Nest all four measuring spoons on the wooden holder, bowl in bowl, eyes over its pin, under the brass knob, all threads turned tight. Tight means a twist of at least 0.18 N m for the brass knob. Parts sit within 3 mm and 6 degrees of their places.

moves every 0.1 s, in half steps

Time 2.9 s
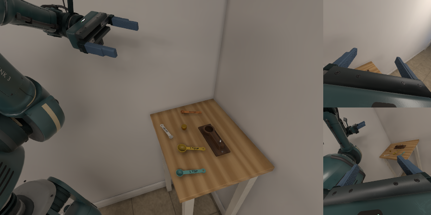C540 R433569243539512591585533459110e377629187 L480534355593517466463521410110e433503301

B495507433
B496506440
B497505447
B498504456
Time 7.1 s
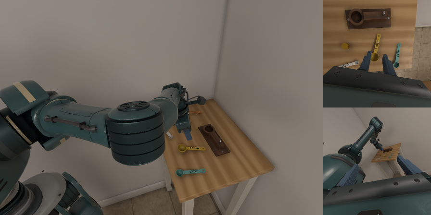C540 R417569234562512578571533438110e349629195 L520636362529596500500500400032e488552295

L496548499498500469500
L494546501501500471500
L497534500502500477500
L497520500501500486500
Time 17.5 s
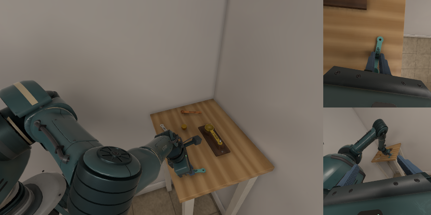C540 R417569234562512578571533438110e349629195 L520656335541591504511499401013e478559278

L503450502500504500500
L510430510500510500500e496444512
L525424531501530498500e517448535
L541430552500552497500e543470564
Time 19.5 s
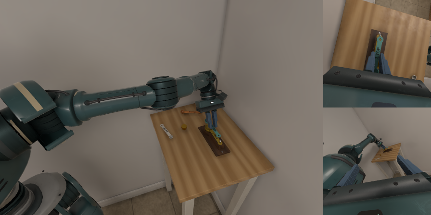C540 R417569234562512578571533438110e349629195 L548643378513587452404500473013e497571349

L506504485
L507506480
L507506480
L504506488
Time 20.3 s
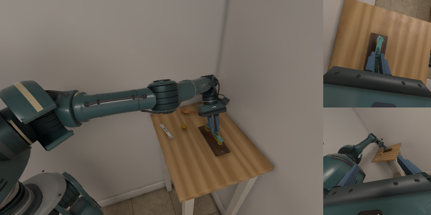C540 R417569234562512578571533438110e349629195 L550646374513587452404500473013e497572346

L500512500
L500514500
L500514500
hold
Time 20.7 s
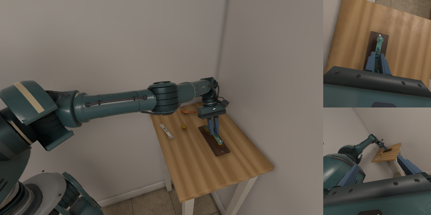C540 R417569234562512578571533438110e349629195 L550649374513587452404500473013e497574347

hold
hold
L500500500500500500515
hold
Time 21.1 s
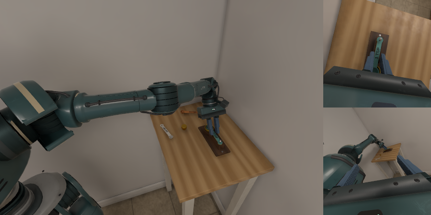C540 R417569234562512578571533438110e349629195 L550649374514587452404500473022e497574347

hold
hold
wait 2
L500490500500498500504
L499476504502496501500
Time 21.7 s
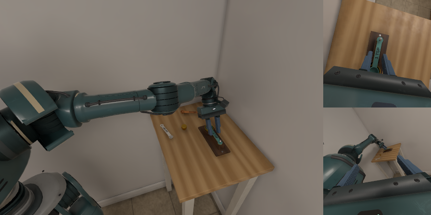C540 R417569234562512578571533438110e349629195 L550648374514587452404500472031e497573346

L495460516506488502500
L491454536510476503500
L483468567520454510500
L474492593527434517500
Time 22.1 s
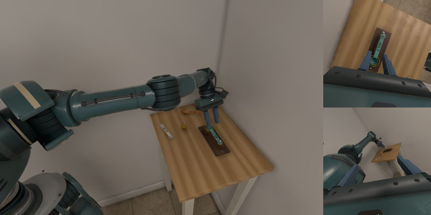C540 R417569234562512578571533438110e349629195 L547640382519591464412500453032e498567343

L469510604526426522500
L465522608524424525500
L462524609522424528500
L463522602519428529500
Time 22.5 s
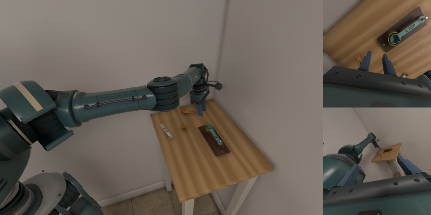C540 R417569234562512578571533438110e349629195 L540643406514599491452499412032e497571347

L466520587513436527500
L472516569508446523500
L480510547505462516500
L489504529503478510500
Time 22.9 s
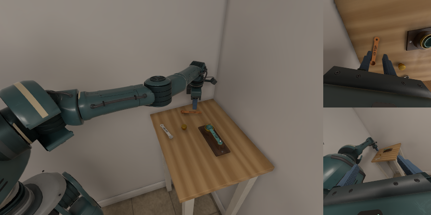C540 R417569234562512578571533438110e349629195 L534647421498600500490500400032e492578361

L496502512499490504500
L500500503499496502500
hold
L500500500
L500502500
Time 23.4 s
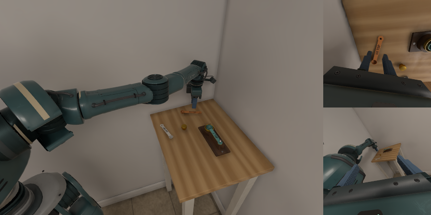C540 R417569234562512578571533438110e349629195 L533647423496600500495500400032e490579364

L498514499
L498528499501502498500
L498540499
L497546498500502500500
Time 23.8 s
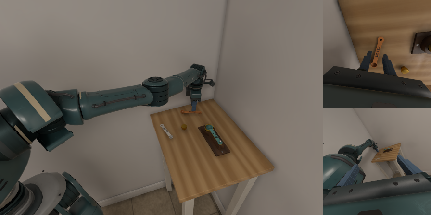C540 R417569234562512578571533438110e349629195 L533653423496600500494500400032e490581364

L498540499
L500528500
L500514500
hold
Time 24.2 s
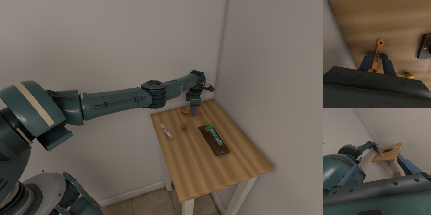C540 R417569234562512578571533438110e349629195 L532659422496600500494500400032e488585367

hold
L500500500500500500475
hold
hold
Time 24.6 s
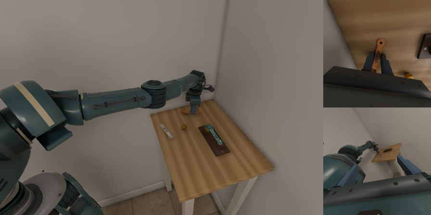C540 R417569234562512578571533438110e349629195 L533660422496600500494500400016e488585367

hold
hold
hold
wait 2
L500490500
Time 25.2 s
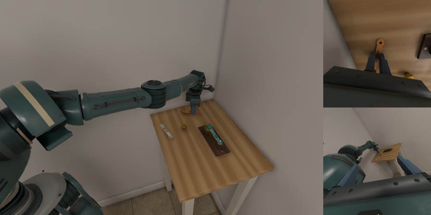C540 R417569234562512578571533438110e349629195 L532659422496600500494500400013e488585367

L500474497500502500500
L503452490500508500500
L508436476500518500500
L519438447498540499500
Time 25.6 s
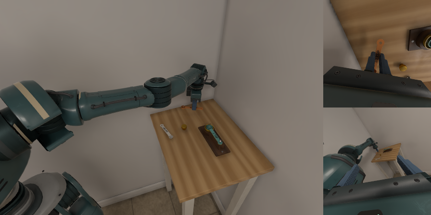C540 R417569234562512578571533438110e349629195 L534648419497600501483500401013e492579360

L529448417498562496500
L534468399498576496500
L536488393497580498500
L538500394495580496500e509496420
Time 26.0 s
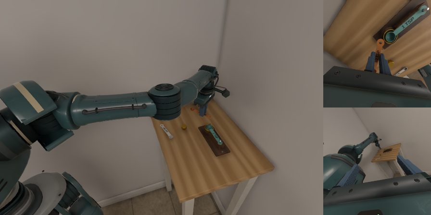C540 R417569234562512578571533438110e349629195 L542642396500600500432500427013e498572339

L535504402495576496500
L529506412494568498500
L523508428496554499500
L517510450497538498500
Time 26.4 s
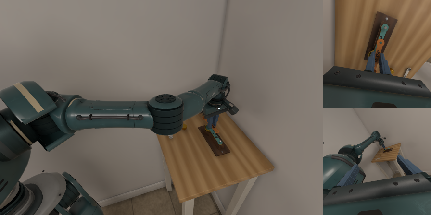C540 R417569234562512578571533438110e349630195 L548643378501600497406500465013e499572326

L510510470498524499500
L505506486
hold
hold
hold
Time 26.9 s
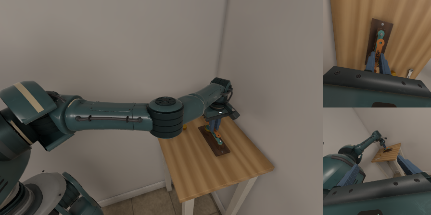C540 R417569234562512578571533438110e349630195 L549644376501600497404500472013e498572324

L503502492
L505504484
L507504480
L507506483
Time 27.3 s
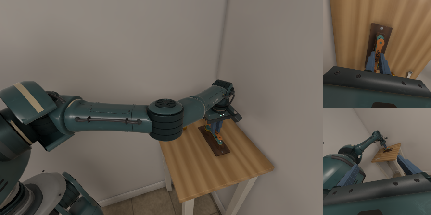C540 R417569234562512578571533438110e349630195 L550645372501600497404500472013e498573322

L503508490
L501508496
L500508500
L500510500
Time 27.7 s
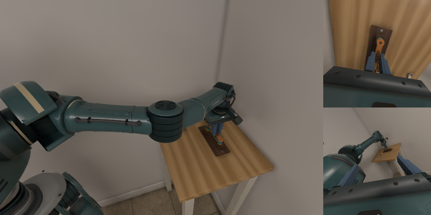C540 R417569234562512578571533438110e349630195 L550647372501600496404500472013e498573322

L500514500
L500514500
L499508502
hold
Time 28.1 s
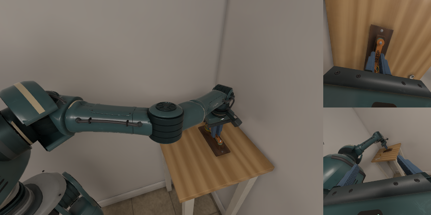C540 R417569234562512578571533438110e349630195 L550649372501600496404500472013e498575322

L500500500
hold
L500500500499502502515
hold
L502500501500500500500
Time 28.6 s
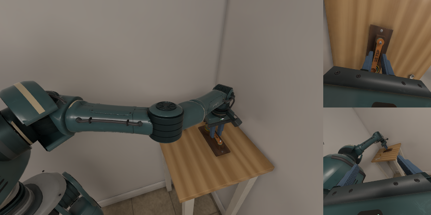C540 R417569234562512578571533438110e349630195 L550649372501600496404499473028e498575323

hold
L500500500
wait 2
L500488500500500500504
L497472500500496500500
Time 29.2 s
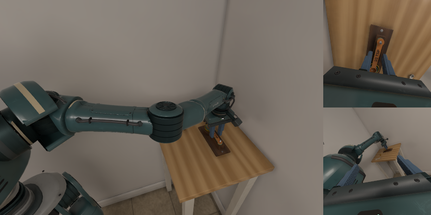C540 R417569234562512578571533438110e349630195 L550648372501600496404500473029e498574323

L489456502498476499500
L478450503495454496500
L466466505494432495500
L459488509492416494500
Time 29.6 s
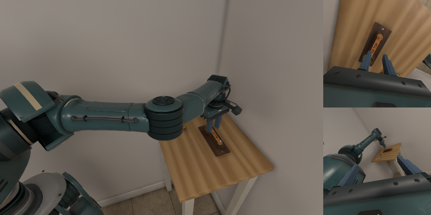C540 R417569234562512578571533438110e349630195 L545639373505600494418501443032e498567318

L456504510493410492500
L455510511493410492500
L456510512496410492500
L458510514499408492500
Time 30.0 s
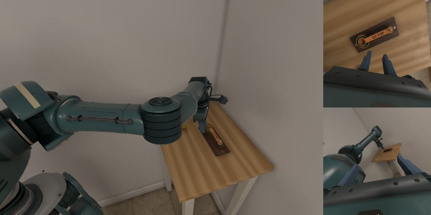C540 R417569234562512578571533438110e349630195 L536641375516599496474500403032e497564313

L457510515500408490500
L454510516503410490500
L453510517504410491500
L453510517506408492500
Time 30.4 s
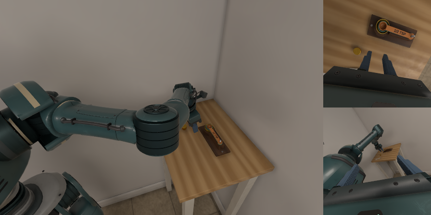C540 R417569234562512578571533438110e349630195 L526643379522597510543500409032e494563305

L450510518508408493500
L450510518509410494500
L447508518511408495500e488506472
L445510517512408497500
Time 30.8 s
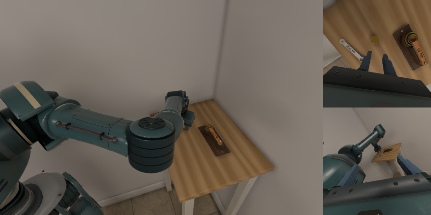C540 R417569234562512578571533438110e349629195 L514645383513595530591500459032e492565299

L444510516511408498500
L445508514512410501500
L451506513512418501500
L459506509509430502500
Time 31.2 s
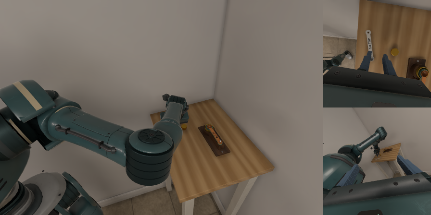C540 R417569234562512578571533438110e348629195 L502647386490592539597500523032e491571296

L469504505506450502500
L480502503504470501500
L492502501502486501500
hold
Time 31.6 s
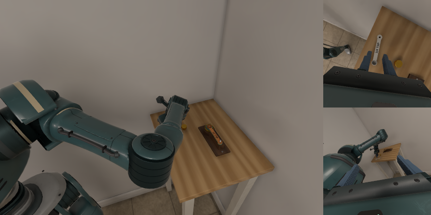C540 R417569234562512578571533438110e348629195 L498648387479590538588500548032e491575297

hold
hold
L498510503
L496524509
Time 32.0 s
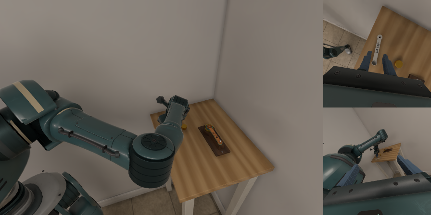C540 R417569234562512578571533438110e348629195 L497649387479590537588500548032e491575297

L493536512500502500500
L492542514
L492536514
L495524511
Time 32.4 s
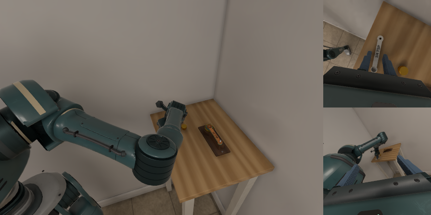C540 R417569234562512578571533438110e348629195 L496657390479590538588500547032e492580301

L498512506
L499504502
hold
L500500500500500500475
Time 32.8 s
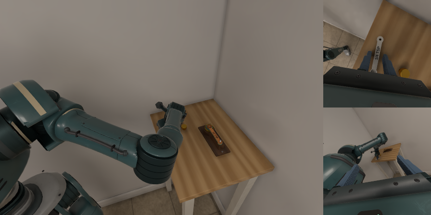C540 R417569234562512578571533438110e348629195 L496658391480590538588500547032e492581302

hold
hold
hold
hold
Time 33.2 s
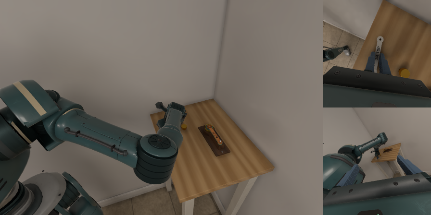C540 R417569234562512578571533438110e348629195 L496658391480590538588500547013e492581302

hold
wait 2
L501488498
L501472498500502500500
L506448499500512500500
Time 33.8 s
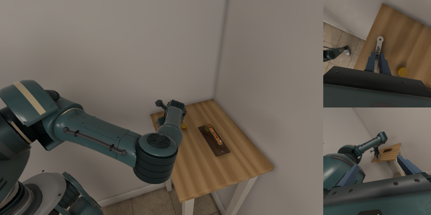C540 R417569234562512578571533438110e348629195 L496654391480590538589500546013e492579301

L516430499500524500500
L534436498500550500500
L550454497500576500500
L555476496501588498500
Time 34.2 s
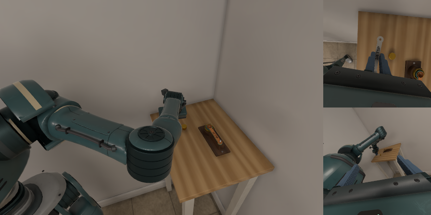C540 R417569234562512578571533438110e348629195 L504642390499590543600500503013e491569297

L556492494501590498500
L558500493501590498500
L557500490501590498500
L555500489501592498500
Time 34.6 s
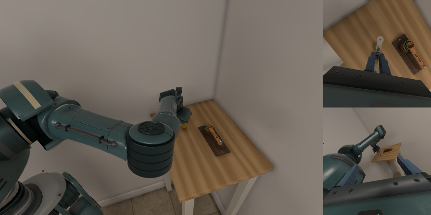C540 R417569234562512578571533438110e348629195 L516641388527590535580500440013e492567298

L555500486501592498500
L553498485501592498500
L553498485500592497500
L551498485500590497500
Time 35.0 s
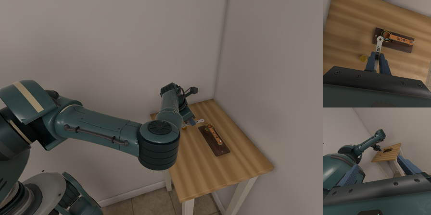C540 R417569234562512578571533438110e348629195 L528641385545589510523500403013e494574305

L547500483500590497500
L546500481500590497500
L545498483498590499500e512516568
L541500485498588499500e510512571
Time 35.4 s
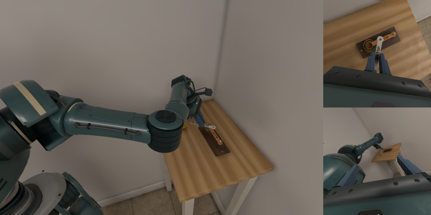C540 R417569234562512578571533438110e348629195 L538641381541589479455500411013e497579319

L537502487500584497500
L533504489500574497500
L528504488498566499500
L524506491498558499500
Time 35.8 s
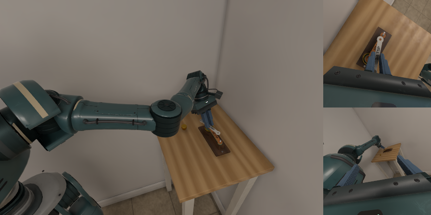C540 R417569234562512578571533438110e348629195 L545642378524588460415500448013e498582333

L522508494498552499500
L518506496498540499500
L512504497498524499500
L505502496498512499500
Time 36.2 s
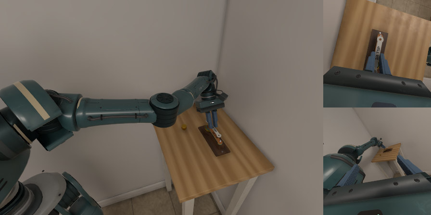C540 R417569234562512578571533438110e348629195 L548643377513588454404500472013e496583343

hold
hold
L503502492
L506506485
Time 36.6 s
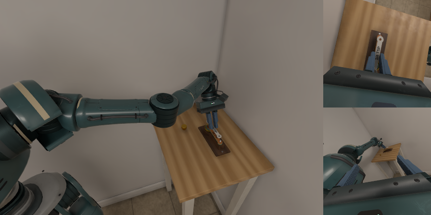C540 R417569234562512578571533438110e348629195 L549643376513587453404500472013e496583343

L506506482
L505506484
L504506491
L501508498
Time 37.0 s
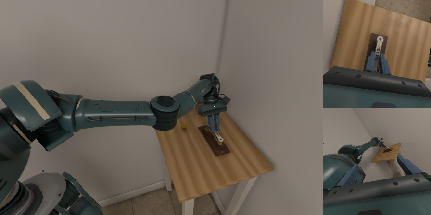C540 R417569234562512578571533438110e348629195 L550645373513587453404500472013e496584341

L499508502
L500508500
L500510500
L500512500
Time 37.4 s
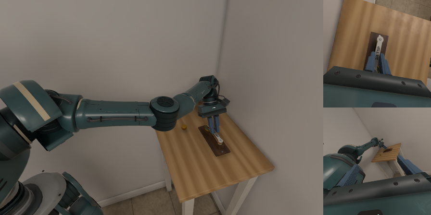C540 R417569234562512578571533438110e348629195 L550647373513588453404500472013e496585341

hold
hold
hold
L500500500500500500515
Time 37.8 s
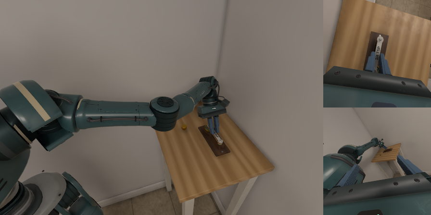C540 R417569234562512578571533438110e348629195 L550648373513587453404500472013e496585342

hold
hold
hold
hold
hold
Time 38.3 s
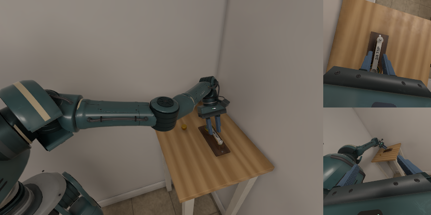C540 R417569234562512578571533438110e348629195 L550648373513587453404500472028e496585342

L499488502503500500518
L496476505503496500500
L483468513508482503500
L465468524517464507500
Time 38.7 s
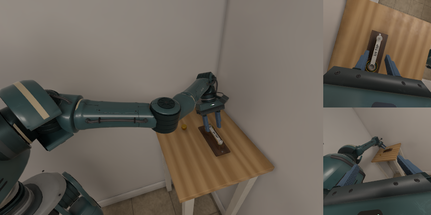C540 R417569234562512578571533438110e348629195 L547642376516590459407500463046e497583338

L444488539525444513500
L428514551527428520500
L419532557528422526500
L417536556526424529500
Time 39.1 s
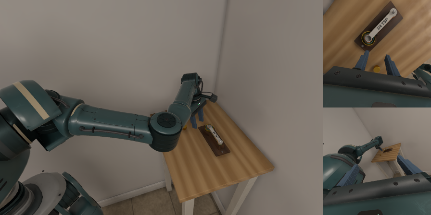C540 R417569234562512578571533438110e348629195 L531646387516598488440500420046e497585324

L424532546519434529500e489536487
L436528537513446527500
L456520527509460519500
L474510515505476511500
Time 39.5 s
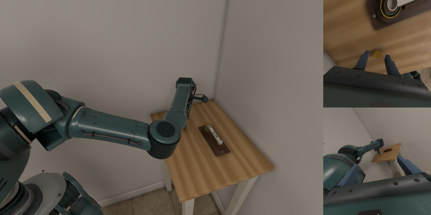C540 R417569234562512578571533438110e349629195 L519651394502600500473500404046e495591323

L488504506501490506500
hold
hold
hold
L500506497
